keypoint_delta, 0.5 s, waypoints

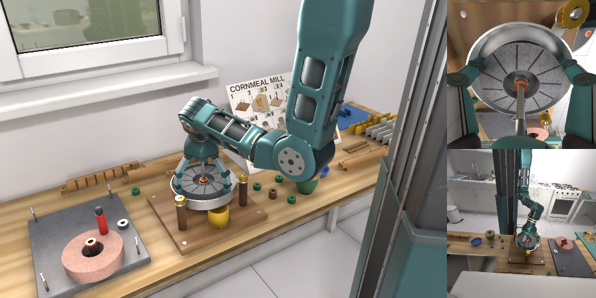R -65 552 786, 0 100 0, -1 0 -100, 128, tips 0 -73 153, 62 36 153, -62 36 153. Base. Camera 633, -1 50 87, 100 2 0

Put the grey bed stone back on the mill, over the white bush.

R501502500501501486498501513t500502500i498499500m502499500 B500500500
